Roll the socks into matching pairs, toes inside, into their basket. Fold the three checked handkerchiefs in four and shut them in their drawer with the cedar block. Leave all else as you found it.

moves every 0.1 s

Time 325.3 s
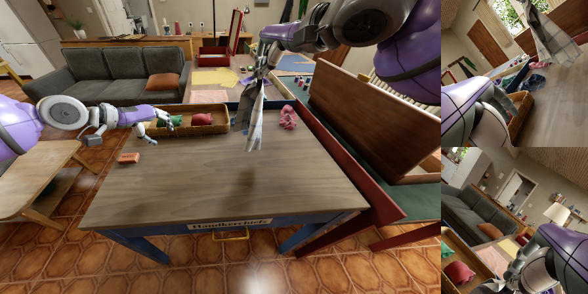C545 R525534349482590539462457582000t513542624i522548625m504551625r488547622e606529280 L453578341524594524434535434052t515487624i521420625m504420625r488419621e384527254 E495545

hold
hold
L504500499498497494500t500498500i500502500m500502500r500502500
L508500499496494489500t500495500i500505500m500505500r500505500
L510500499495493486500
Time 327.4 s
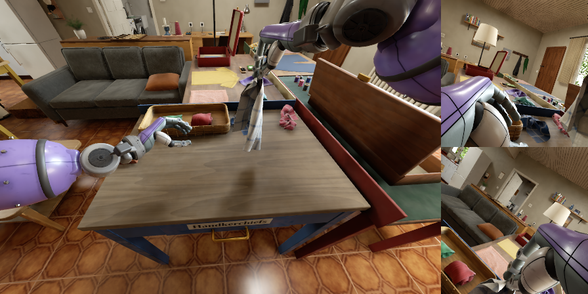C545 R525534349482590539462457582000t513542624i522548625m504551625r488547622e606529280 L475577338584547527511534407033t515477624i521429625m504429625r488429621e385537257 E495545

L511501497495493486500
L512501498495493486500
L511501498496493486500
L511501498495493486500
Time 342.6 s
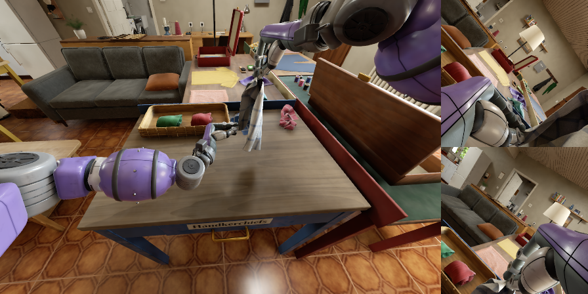C545 R525534349482590539462457582000t513542624i522548625m504551625r488547622e606529280 L512577349589505546546500411000t515460625i522450626m504452626r488453622e415556282 E495545

R501500500 L495495499501505500500
R502501500 L491490498501511501500
R502502500 L488488498501513502500e479482492
L488488497501513502500
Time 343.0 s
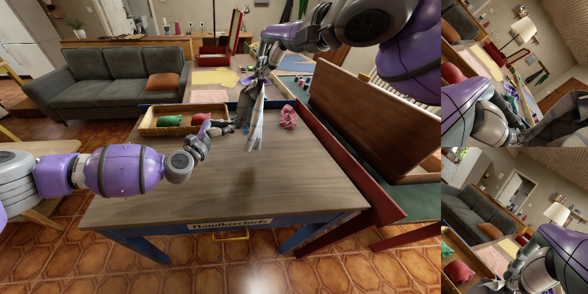C545 R526534349482590539462457582000t513542624i522548625m504551625r488547622e607530279 L510574348593506537537501407000t515460625i522450626m504452626r488453622e410552280 E495545

R502501500 L488488497501513501500
R502502500 L489488498500514501500
R503501500 L489488498500514502500
R503502501 L489488497501513502500
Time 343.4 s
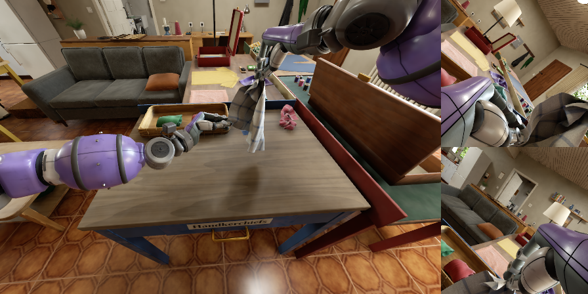C545 R527535349482590539462457582000t513542624i522548625m504551625r488547622e608530279 L505569346599508515515503401000t515460625i522450626m504452626r488453622e402549275 E495545

R502505500499499500500 L490487497502514504500
R502507500499499501500 L490487498503514507500
R502508500499499503500 L490488499503514509500
R501508500499499503500 L489489498503514509500
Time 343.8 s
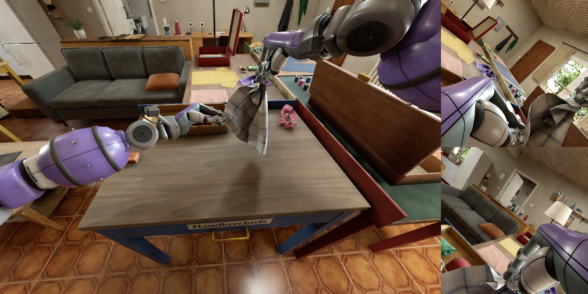C545 R527537349480591538462458582000t513542624i522548625m504551625r488547622e609531277 L501564344599515498497506400000t515460625i522450626m504452626r488453622e400559269 E495545

R501509500499499502500 L490488497503514508500
R502509499499499502500 L491486497503515508500
R502509499499498503500 L492487497503515508500
R501509500498498503500 L492487497503514508500
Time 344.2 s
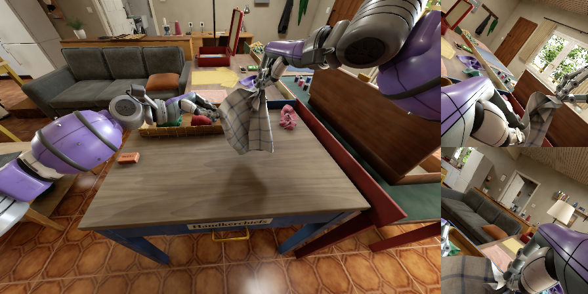C545 R528542349476590536462457582000t513542624i522548625m503551625r488547622e611533275 L496559342592530475472509404000t515460625i522450626m504452626r488453622e403560270 E495545

R499508500498499503500 L492487498504510509500
R496508500499499503500 L492486498506507511500
R494509499499498503500 L493486498506505512500
R494509499498498503500 L493486498506504511500
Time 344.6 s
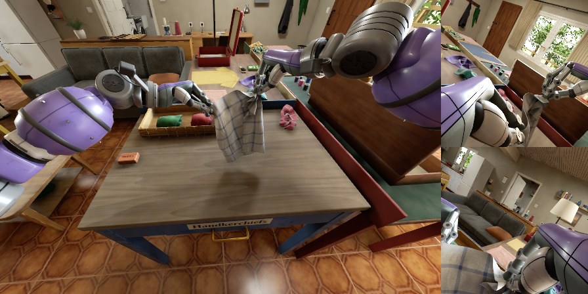C545 R526545349471590533462458582000t513542624i522548625m503551625r488547622e611535275 L492554341583546468459510409000t515460625i522450626m504452626r488453622e403553274 E495545

R494509499498498504500 L493487499506504511500
R494509499499498504500 L492487499506505511500
R495508499499498503500 L493487498506505511500
R494509499498499503500 L493486498507504511500
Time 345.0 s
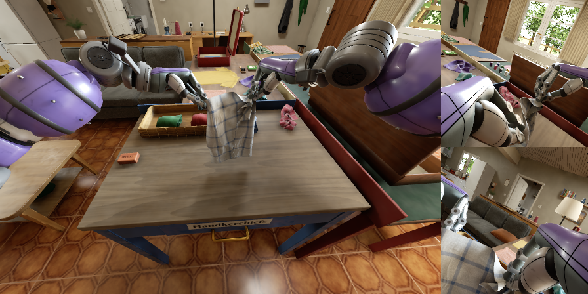C545 R524549348465589530462458582000t513542624i522548625m503551625r488547622e611538274 L489549340572561467451511413000t515460625i522450626m504452626r488453622e402546276 E495545

R492509499498499504500 L492486498509500510500
R490509499499498504500e498502502 L492487499511497509500
R489508499499498504500 L492487500513495508500
R489508500498498504500 L492488500514495507500
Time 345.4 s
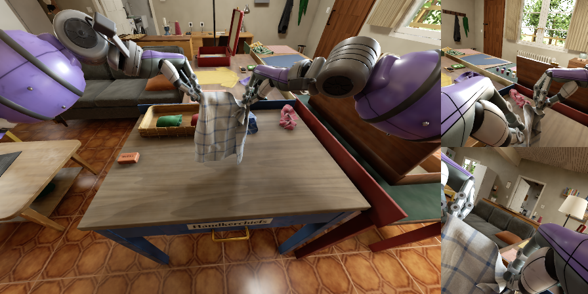C545 R519553348460587527462457582000t513542624i522548625m503551625r488547622e610539275 L485543340563575480452518414000t515460625i522450626m504453626r488453622e399539274 E495545

R490509500498498504500 L492488500514495507500e489487490
R489509500498498504500 L492487500513495507500
R490509499498498504500 L493487499513495507500
R489509499499498503500 L492489499513494508500
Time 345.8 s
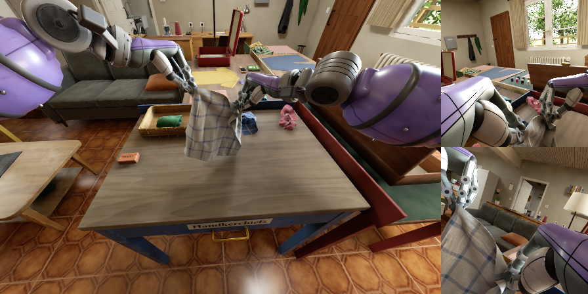C545 R515557347454586523462458582000t513542624i522548625m503551626r488547622e608542277 L482539341556582498456529415000t515460625i522450626m504453626r488453622e395534271 E495545

R486507500499498503500 L492488501510493507500
R483505500499499503500 L493488502507491506500
R482504500499499502500 L493489503505490506500
R482504500499499502500 L493488503505490507500
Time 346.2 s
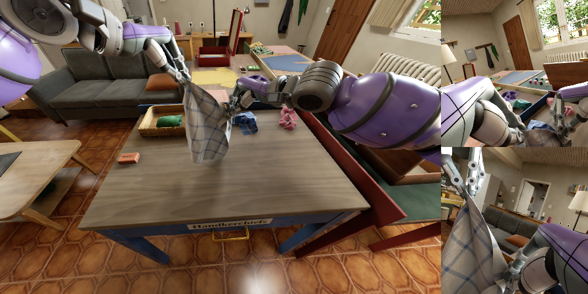C545 R507559347450584520462458582000t513542624i522548625m503551626r488547622e605545280 L478534342545587518464537414000t515460625i522450626m504453626r488453622e393530268 E495545

R482505500499499503500 L493488503505490507500
R482505500499499503500 L493488503506490507500
R483504500499499502500 L493489503506490506500
R483504499499499502500 L494489503505490506500
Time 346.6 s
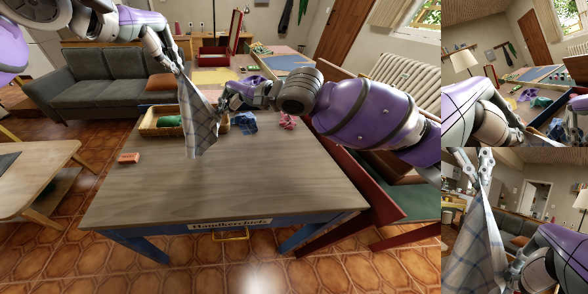C545 R499561347447583518462458582000t513542624i522548625m503551626r488547622e600548284 L474529344533589532473541413000t515460625i522450626m504453626r488453622e394525269 E495545

R489503499 L496493502503494504500
hold
hold
L500499499
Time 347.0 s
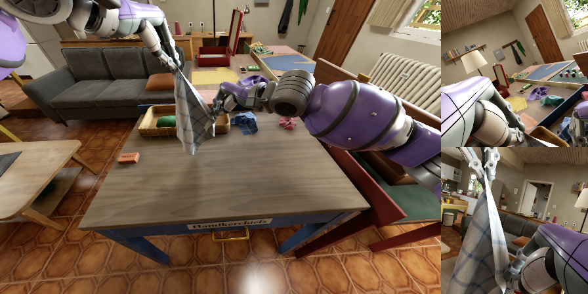C545 R496562347445582517462458582000t513542624i522549625m503551626r488547622e598549285 L473527345528589536476542413000t515460625i522450626m504453626r488453622e394524269 E495545

hold
hold
hold
hold
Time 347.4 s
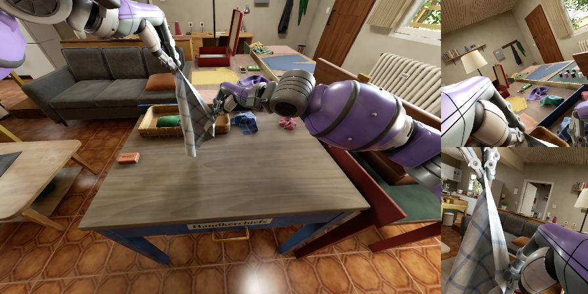C545 R497562347445582517462458582000t513543624i522549625m503551626r488547622e598549285 L473527345528589536476542413000t515460625i522450626m504453626r488453622e394524269 E495545

hold
R502499500500499501500t504513495i498492497
R504499500t504505497i498498499m501500498r499506500
R505499500499499501500t503489501i500511501m500510500r499514501
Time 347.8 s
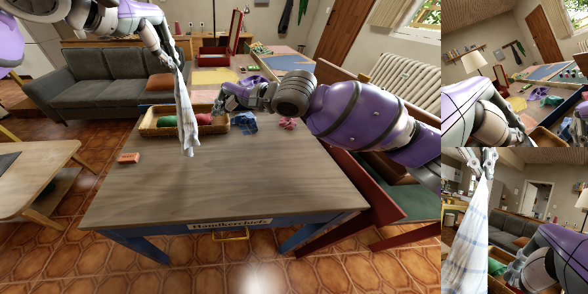C545 R497562347445582517462457582000t512547623i522548625m503551626r488547622e599549284 L473527345528589536476542413000t515460625i522450626m504453626r488453622e394524269 E495545

R504499499499499502500t503476502i500523502m500522502r499523501
R504499499t503476502i501522501m500518501r500518500
R505500499499499501500i499516500m500512499r501509499
R505500500499499501500r501506499
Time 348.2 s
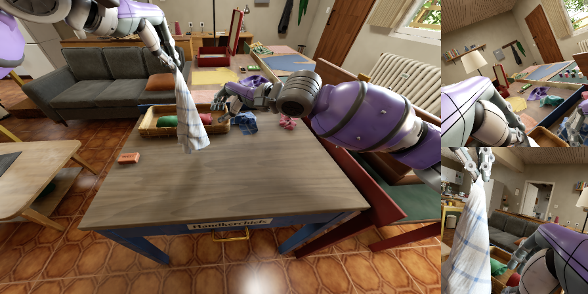C545 R499562346443581515462458582032t515524625i522570626m504571626r487569622e601549283 L473527345528589536476542413000t515460625i522450626m504453626r488453622e394524269 E495545

R506500500499500502500
R513501499497500504500t500499500
R521502498494501506500
R524503498492501508500e518493483
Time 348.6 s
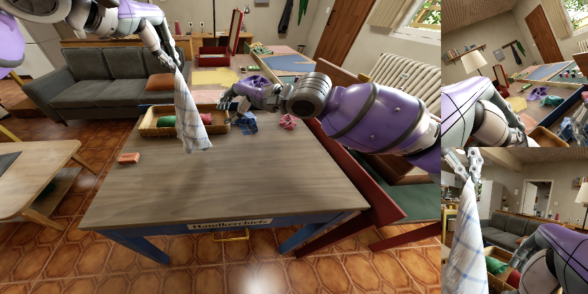C545 R505562346439578511464460584036t515521624i521572626m504572625r488573622e605548279 L473527345528589536476542413000t515460625i522450626m504453626r488453622e394524269 E495545

R524504497492501508500
R524504498492501507500
R524504498492501507500
R525504498492501508500
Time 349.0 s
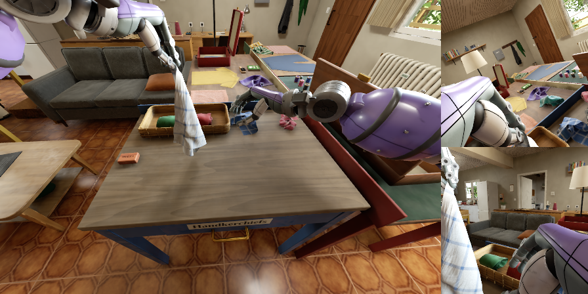C545 R515563344430571503470466589036t515521624i521572626m504572625r488573622e612546272 L473527345528589536476542413000t515460625i522450626m504453626r488453622e394524269 E495545

R525504498493501508500
R524504498493501507500
R522503498493501507500
R514502499
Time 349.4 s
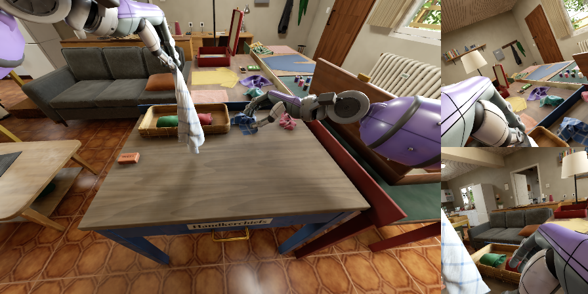C545 R525565343422563498475473593036t515521624i521572626m504572625r488573622e616546265 L473527345528589536476542413000t515460625i522450626m504453626r488453622e394524269 E495545

R504501500498500501500
R500500500
hold
hold
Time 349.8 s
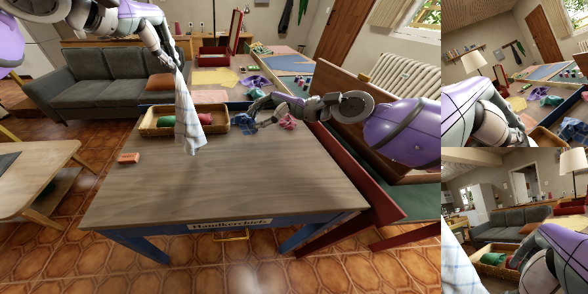C545 R526565343422562496475474593036t515521624i521572626m504572625r488573622e616546264 L473527345528589536476542413000t515460625i522450626m504453626r488453622e394524269 E495545

hold
hold
hold
hold
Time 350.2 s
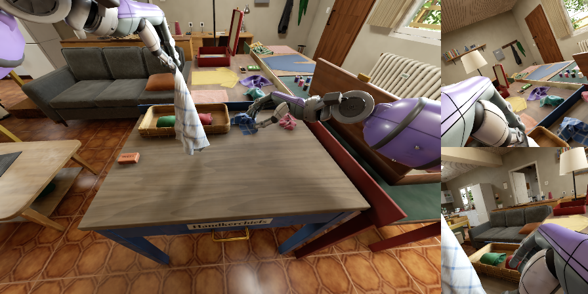C545 R526565343422562496475474593036t515521624i521572626m504572625r488573622e616546264 L473527345528589536476542413000t515460625i522450626m504453626r488453622e394524269 E495545

hold
hold
hold
hold
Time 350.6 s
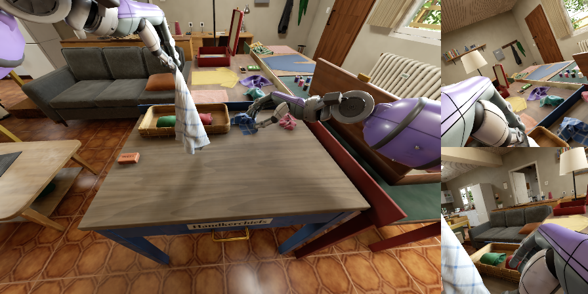C545 R526565343422562496475474593036t515521624i521572626m504572625r488573622e616546264 L473527345528589536476542413000t515460625i522450626m504453626r488453622e394524269 E495545

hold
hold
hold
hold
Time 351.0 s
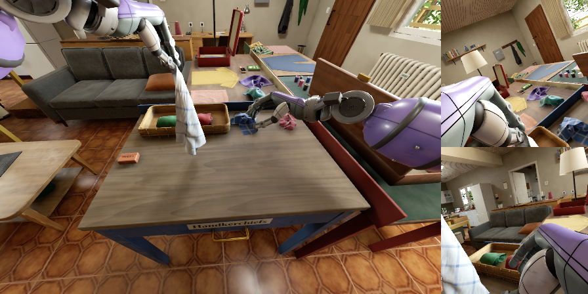C545 R526565343422562496475474593036t515521624i521572626m504572625r488573622e616546264 L473527345528589536476542413000t515460625i522450626m504453626r488453622e394524269 E495545

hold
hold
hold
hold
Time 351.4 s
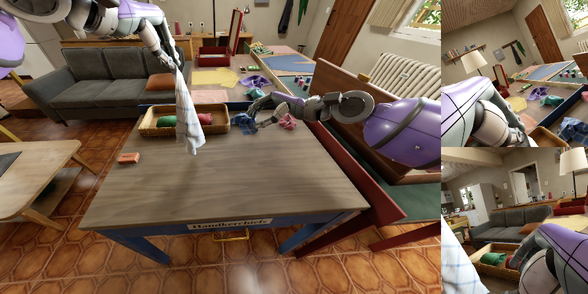C545 R526565343422562496475474593036t515521624i521572626m504572625r488573622e616546264 L473527345528589536476542413000t515460625i522450626m504453626r488453622e394524269 E495545

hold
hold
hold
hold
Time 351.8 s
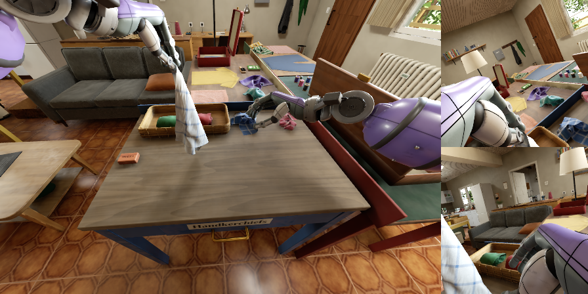C545 R526565343422562496475474593036t515521624i521572626m504572625r488573622e616546264 L473527345528589536476542413000t515460625i522450626m504453626r488453622e394524269 E495545

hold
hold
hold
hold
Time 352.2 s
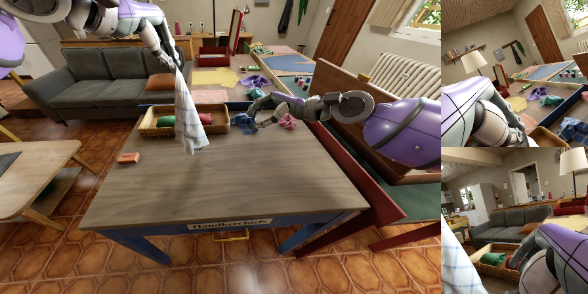C545 R526565343422562496475474593036t515521624i521572626m504572625r488573622e616546264 L473527345528589536476542413000t515460625i522450626m504453626r488453622e394524269 E495545

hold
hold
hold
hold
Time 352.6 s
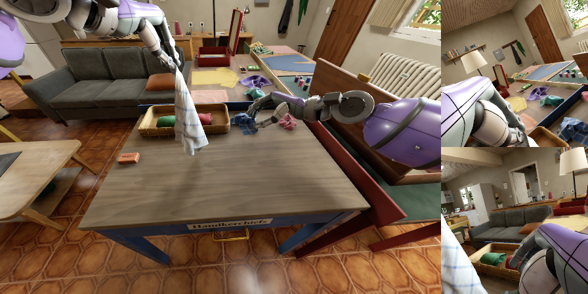C545 R526565343422562496475474593036t515521624i521572626m504572625r488573622e616546264 L473527345528589536476542413000t515460625i522450626m504453626r488453622e394524269 E495545

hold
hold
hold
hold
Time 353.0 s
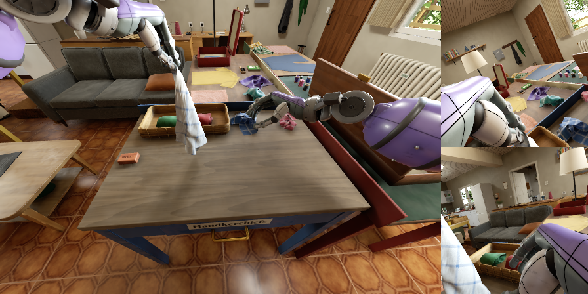C545 R526565343422562496475474593036t515521624i521572626m504572625r488573622e616546264 L473527345528589536476542413000t515460625i522450626m504453626r488453622e394524269 E495545

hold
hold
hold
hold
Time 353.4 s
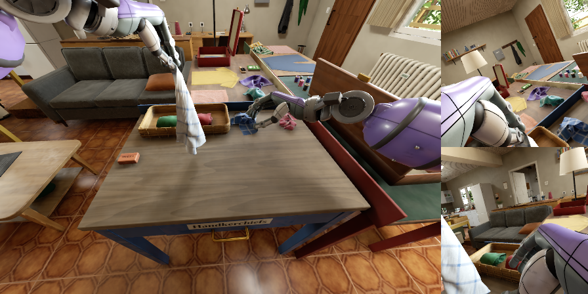C545 R526565343422562496475474593036t515521624i521572626m504572625r488573622e616546264 L473527345528589536476542413000t515460625i522450626m504453626r488453622e394524269 E495545

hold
L500500501498496501500e503492503
L500500501496491503500
L500500501496490504500
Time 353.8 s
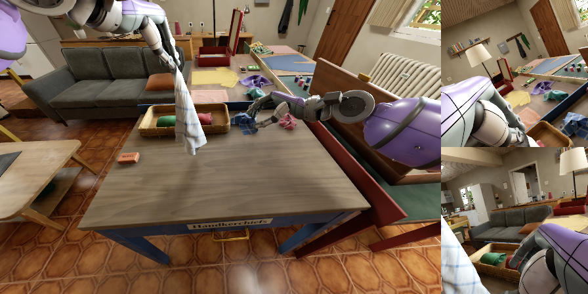C545 R526564343422562496475474593036t515521624i521572626m504572625r488573622e616546264 L473527345523591534482539409000t515460625i522450626m504453626r488453622e396521270 E495545

L500500501496490504500
L500500501495490503500
L500499501495490503500
L500500501495490504500
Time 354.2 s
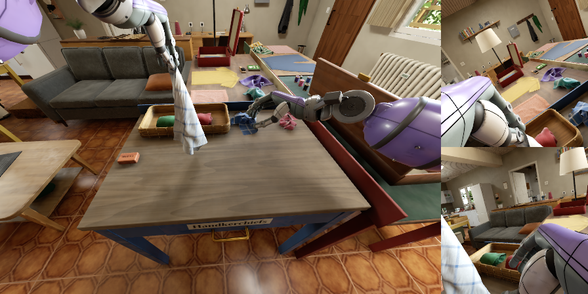C545 R526564343422562496475474593036t515521624i521572626m504572625r488573622e616546264 L472527345513594530495531405000t515460625i522450626m504453626r488453622e400517274 E495545

L500500502496490504500
L500501502496490504500
L500500501495490504500
L500500501495491503500
